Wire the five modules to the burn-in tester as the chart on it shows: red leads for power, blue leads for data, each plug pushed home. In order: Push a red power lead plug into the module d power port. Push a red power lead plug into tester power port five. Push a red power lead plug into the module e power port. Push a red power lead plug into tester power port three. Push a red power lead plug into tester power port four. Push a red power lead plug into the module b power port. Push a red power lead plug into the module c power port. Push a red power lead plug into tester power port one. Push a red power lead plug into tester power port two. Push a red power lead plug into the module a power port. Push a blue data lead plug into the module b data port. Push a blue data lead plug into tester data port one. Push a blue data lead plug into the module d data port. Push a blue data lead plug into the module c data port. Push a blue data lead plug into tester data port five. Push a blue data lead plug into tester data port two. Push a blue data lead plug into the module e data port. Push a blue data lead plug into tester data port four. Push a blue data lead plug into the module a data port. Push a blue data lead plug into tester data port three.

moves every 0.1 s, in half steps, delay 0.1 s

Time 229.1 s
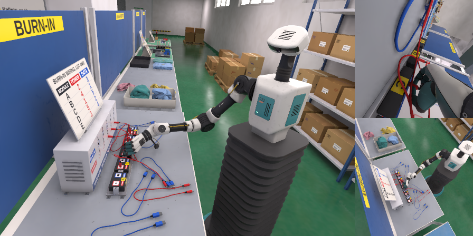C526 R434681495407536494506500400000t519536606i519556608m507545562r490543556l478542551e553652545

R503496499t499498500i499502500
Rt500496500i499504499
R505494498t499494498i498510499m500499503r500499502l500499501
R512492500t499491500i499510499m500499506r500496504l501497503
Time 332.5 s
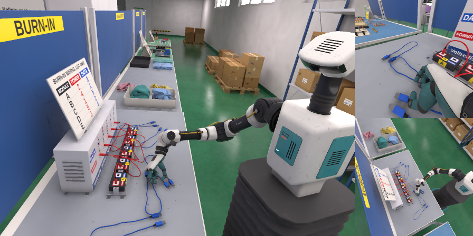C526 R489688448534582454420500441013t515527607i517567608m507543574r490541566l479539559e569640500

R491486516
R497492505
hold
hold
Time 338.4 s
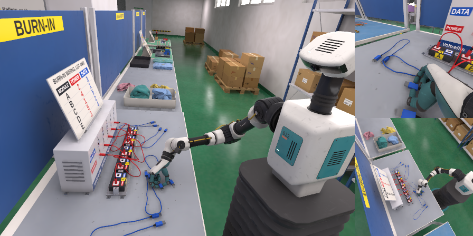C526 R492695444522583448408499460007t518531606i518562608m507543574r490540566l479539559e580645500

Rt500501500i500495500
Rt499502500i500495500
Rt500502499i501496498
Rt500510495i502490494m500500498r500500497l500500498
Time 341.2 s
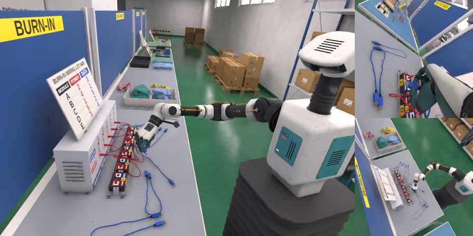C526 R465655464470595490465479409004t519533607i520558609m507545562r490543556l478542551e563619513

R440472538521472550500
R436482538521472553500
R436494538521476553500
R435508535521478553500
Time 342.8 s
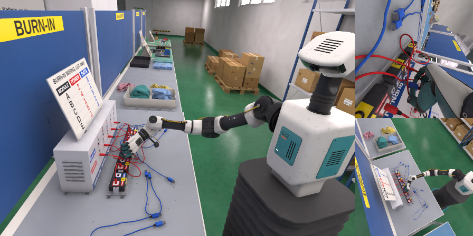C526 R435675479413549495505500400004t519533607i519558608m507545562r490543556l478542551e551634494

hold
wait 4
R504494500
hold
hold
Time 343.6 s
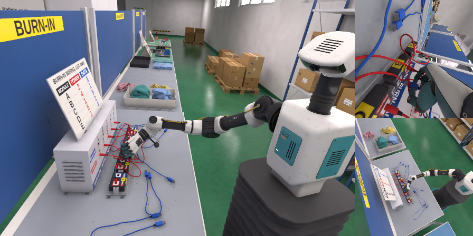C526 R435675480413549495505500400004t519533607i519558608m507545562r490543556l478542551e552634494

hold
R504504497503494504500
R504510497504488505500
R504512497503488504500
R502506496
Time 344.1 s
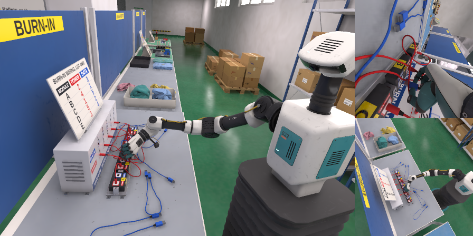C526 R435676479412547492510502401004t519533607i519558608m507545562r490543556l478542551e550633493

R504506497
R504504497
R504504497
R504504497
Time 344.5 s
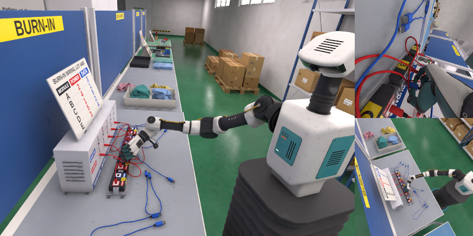C526 R435678479412547491512502401004t519533607i519558608m507545562r490543556l478542551e549633492

hold
R503500499
Rt500510495i501489494
hold
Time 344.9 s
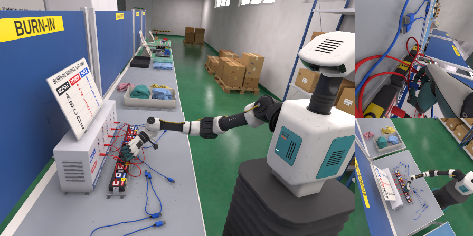C526 R435679479412547491512502401004t519533607i519558608m507545562r490543556l478542551e549633492

Rt500511494i502488493
R502496496t500510495i502489494
Rt500511494i502488493
Rt501513493i502486492
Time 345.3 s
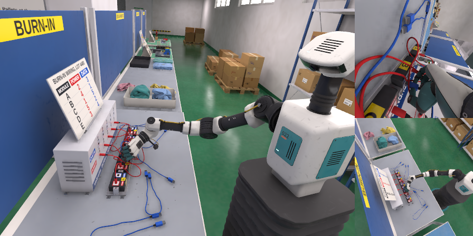C526 R435679479412547491512502401004t518533607i518558609m507545562r490543556l478542551e549633492

Rt501509496i502490495
R503498499
R503502499t501510495i500488493
R503506499i501489494
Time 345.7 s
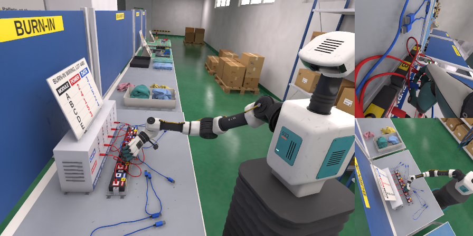C526 R435679479412547491512502401004t517533607i518558609m507545562r490543556l478542551e548633492

R504508497t502511494i503487493
R503510499t502513493i503486491
Rt502515492i502484490
Rt502516492i500483489
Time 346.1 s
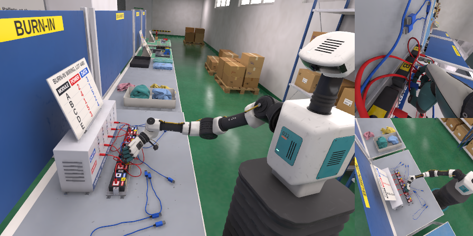C526 R435680479412547490512502401003t517534606i522558609m507545562r490543556l478542551e548634491

Rt503518490i502481487
R504502502502500501500
hold
hold
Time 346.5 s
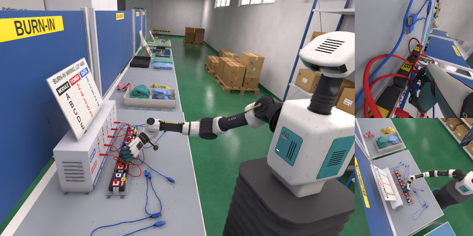C526 R435681479412547491512502401003t515534606i518559609m507545562r490543556l478542551e548634491

hold
R503502499
R502506501
R502508501
R504508502
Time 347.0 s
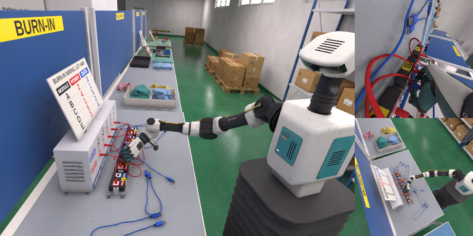C526 R435681479412546491512502401003t515534606i518559609m507545562r490543556l478542551e548634491

R504508502
hold
hold
R504512502
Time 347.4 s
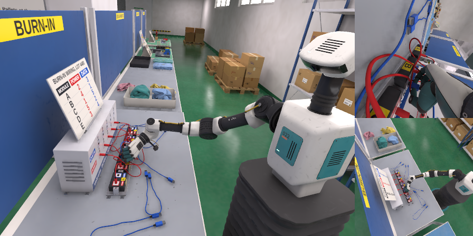C526 R435681479412546491512502401003t515534606i518559609m507545562r490543556l478542551e548633491

R504516505
hold
hold
hold
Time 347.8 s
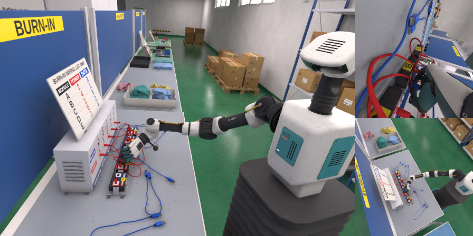C526 R435681480412546490512502401003t515534606i518559609m507545562r490543556l478542551e547633490

R506516506
R506520506
hold
hold
hold
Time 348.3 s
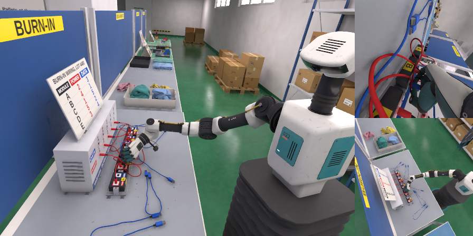C526 R435682480412546490512502401003t514534606i518559609m507545562r490543556l478542551e547633490

hold
hold
hold
R505504503
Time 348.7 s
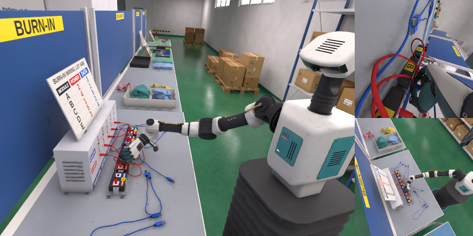C526 R435683480412546490512502401003t514534606i518559609m507545562r490543556l478542551e547633490

R504498500
R503492499
R504488497
R504488497
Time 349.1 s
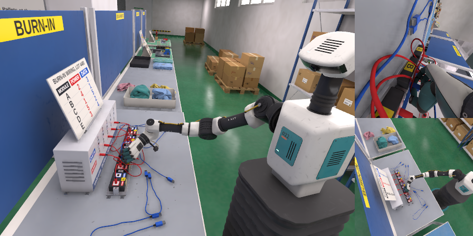C526 R435682480412547491512502401003t515534606i518559609m507545562r490543556l478542551e548634490

hold
hold
R503492499t503516491i504483489m500499501r499500501l500500501
R503496499t502507496i502493494m500499505r499500503l501499503
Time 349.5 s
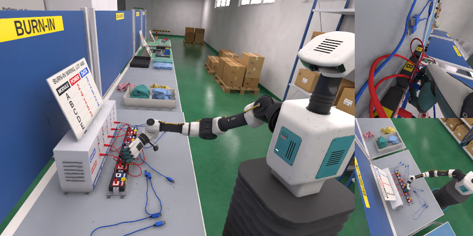C526 R435682480412547491512502401003t516534606i518558609m507545562r490543556l478542551e548634491

R504496497t501497500i500505498m500499508r500498508l501498507
R505496498t501492500i499510499m499501508r500499506l500499505
R512492500i498510499m499500506r500499503l500499502
R518488501t501492500i499509500m500499504r500500502l500500502
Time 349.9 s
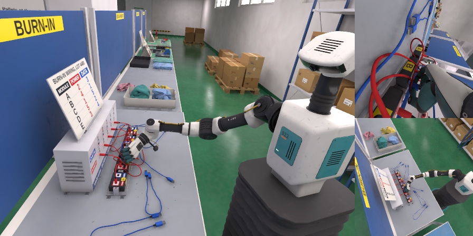C526 R435682480412547491512502401012t517528606i518565608m506545571r490541563l478540557e548634491

R530486503i499504500r500500502
R544486503t501497500i500500501r500500502
R559482505i500498500l500500501
R571478504t500501500r500499501
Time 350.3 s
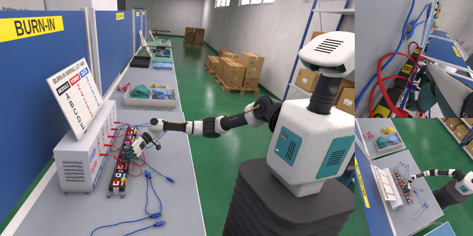C526 R440680481412547491511502401019t517523606i517571608m506543574r490541565l478540558e554634496

R586472506t499503500
R593468501
R580460478
R559456450
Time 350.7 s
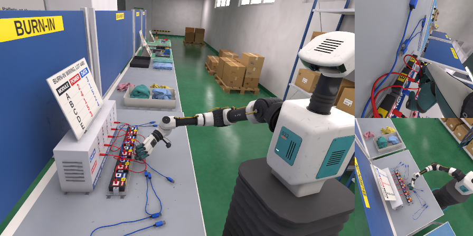C526 R458675482412547491511502401016t517525606i517569607m506543574r490540566l478540559e571618517

R527460435
R503470436
R493478451
R493484467
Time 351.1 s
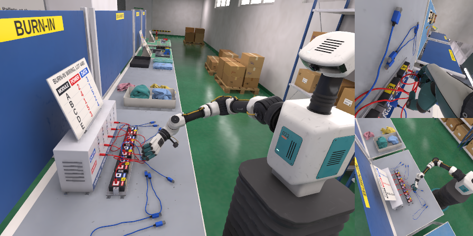C526 R463669472412547491512502401016t517525606i517569607m506543574r490540566l478540559e572612520

R496490482
hold
hold
hold
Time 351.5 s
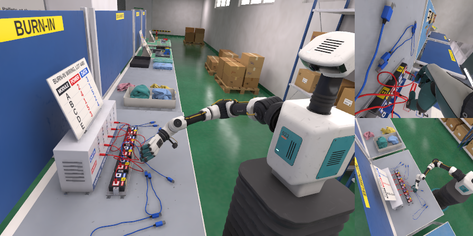C526 R462667468412547491512502401016t517525606i517569607m506543574r490540566l478540559e573616519

hold
hold
R500498496
R498498495
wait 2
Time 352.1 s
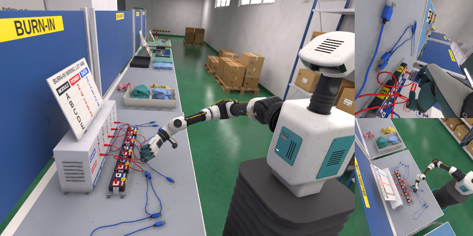C526 R462667467412547491512502401016t517525606i517569607m506543574r490540566l478540559e573617518

hold
Rt501500501i500501502
Rt501494509i498508511
Rt502481517i497522517
Rt499469515i499529513
Rt498470507i501522505
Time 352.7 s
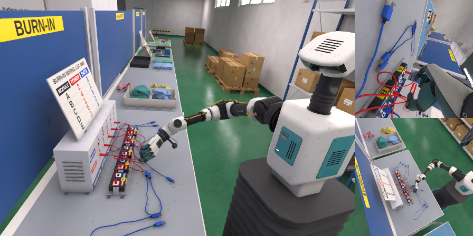C526 R462667467412547491512502401029t518518616i515580620m506543574r490540566l478540559e573617518

hold
Rt498493499i500506499
Rt499498499
hold
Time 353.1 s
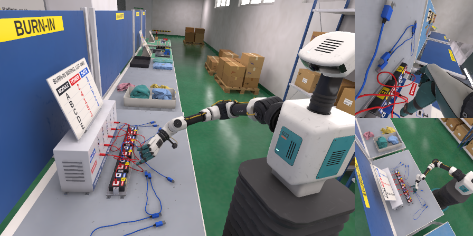C526 R462667467412547491512502401070t516489623i515603625m506543574r490540566l478540559e573617518

R502498496498500495500t500511501i500488501
R506500494497500489500t500516502
R510502490491502479500i500487500
R517504486485504465500i500489500
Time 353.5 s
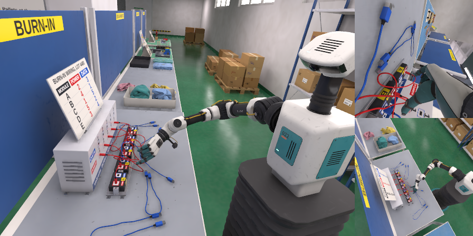C526 R462667467414549490512501401057t515496624i515594626m506543574r490540566l478540559e572617518

R524508486479508450500i500488500
R528510490479512438500t500501498i500488500
R532510495478516431500t500507499i500488500
R534510500479520429500t500509500i500488500
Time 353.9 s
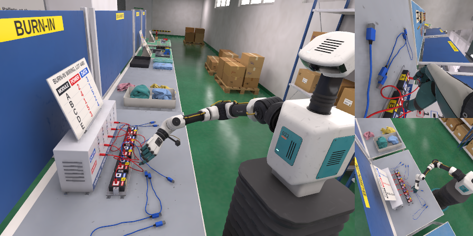C526 R467670465432572487505486401042t516505625i515579625m506543574r490540566l478540559e571618517

R536512501481524430500t500510500i500495500
R537512504484526430500t500510500i500496500
R536512506486526431500t500510500
R536510506485528432500t500500499
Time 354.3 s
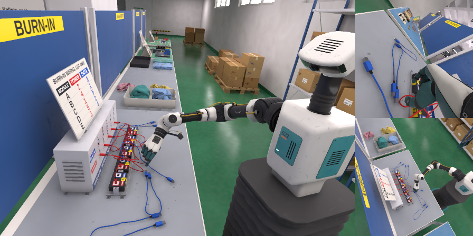C526 R475674466470594483481477405025t515516625i515570626m506543574r490540566l478540559e568621515

R538512505485528432500t500507499i501490498m500500499r500500499l501500500
R539514503483530431500t500505500i500499500m500500501r500500501
R537516500484528434500t499504500m500500501
R536518497484528434500t500502500i500501500r500500501
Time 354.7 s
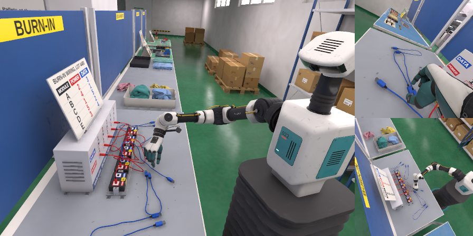C526 R484677467510596475453482413015t516524624i516563625m507543574r490540566l479540559e566625511

R532518495484524441500t500501500i500502500
R528518495485518453500t500501500
R521516495489512466500i499502500
R512514495493508480500
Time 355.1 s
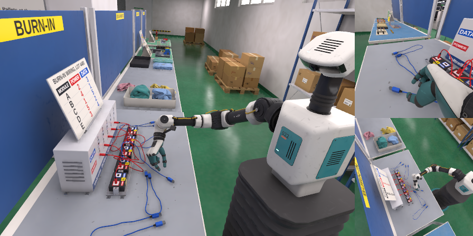C526 R491681466541582461435496424015t515525624i516567625m507543575r490540566l479540559e564630507

R506510497
R504504497499500497500
hold
hold
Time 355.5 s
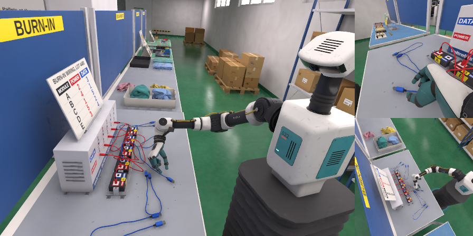C526 R493683465548576456433500426015t515525624i515567625m507543575r490540566l479540559e563632505

R501498498502500501500
hold
hold
hold
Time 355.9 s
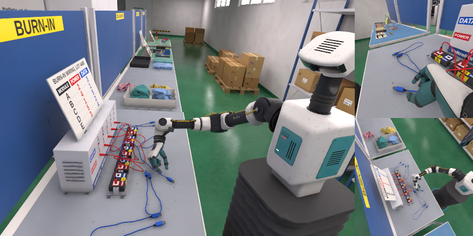C526 R493683465547577457433500426015t515525624i515567625m507543575r490540566l479540559e563632505

hold
R503496499
R502496501
hold
R503496499
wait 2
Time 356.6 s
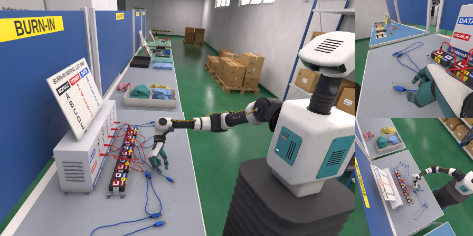C526 R493683466547577457433500426015t515525624i515567625m507543575r490540566l479540559e563632505

R508498493
R515502485500498500500
R523506478500494500500
R527508471500490500500
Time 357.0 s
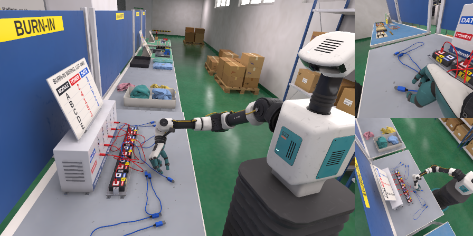C526 R495684464548577457433500426015t515525624i515567625m507543575r490540566l479540559e564632506

R529514472500488500500
R526516473500490500500
R520520479500492500500
R515518485
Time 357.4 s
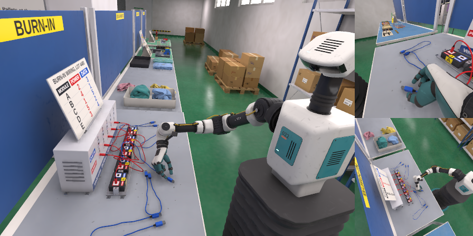C526 R500687459551577460439500421015t515525624i515567625m507543575r490540566l479540559e566634504

R508516493
R504510497
R501508498
R501504498
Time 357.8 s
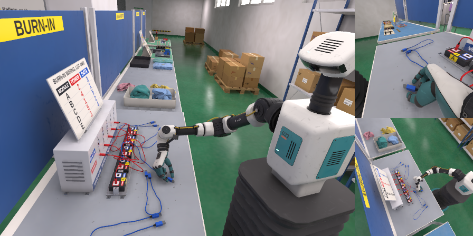C526 R501690458551577461440500420015t515525624i515567625m507543575r490540566l479540559e567637503

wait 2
Rt499505500i500496500
R501500498
Ri500496500
Rt499504500i500496500
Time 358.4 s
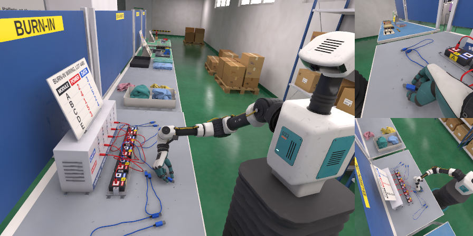C526 R501691458551577461440500420011t516528624i515565625m507543575r490540566l479540559e567637502

Rt499504500i501496500
Rt499504500i501496500
Rt499505500i501496500
Rt498505500i500496500
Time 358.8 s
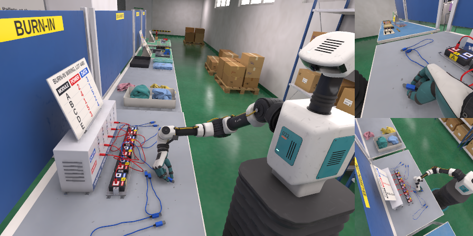C526 R501691458551577461440500420005t517532625i516560625m507543575r490540566l479540559e567637502

Rt498506500i500496500
Rt499507498i501495498m500500499r500500499
R502500496t500519493i503483493m500500497r500500497l500500498
Rt502529486i505473486
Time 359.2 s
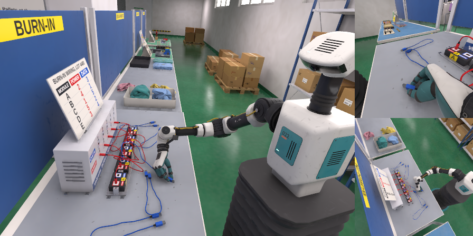C526 R501691458551577461440500420000t517535625i516557625m507543573r490540565l479540559e567637502

Rt502531485i506471485m500500497r500500497l501500497
Rt502531485i506469484m500500497r500500497
Rt501527487i505472486m500500497r500500497l501501498
Rt502530486i506470484m500500497r500500497l500500498
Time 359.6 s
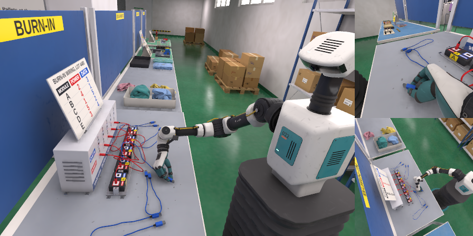C526 R501691458551577461440500420000t517537624i516557625m507544570r490540562l479540556e567638502

Rm500500497r500500497l500500498
Rt501523490i504476489m500500497l500500498
Rt501524489i505475488m500500497r500501497l500501498
Rt501527488i505472486m500500497l500501498
Rt502530486i506470484
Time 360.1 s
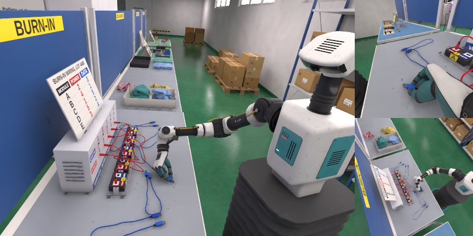C526 R501691458551577461440500420000t517536624i516557625m507544565r490540558l479541552e567638502

R501498498m500501498r500501499l500501499
R501490498
R501482498r500502499
R501466498t501523490i504476489m500501499l500500499
R501454498t500515495i503484494r499501499
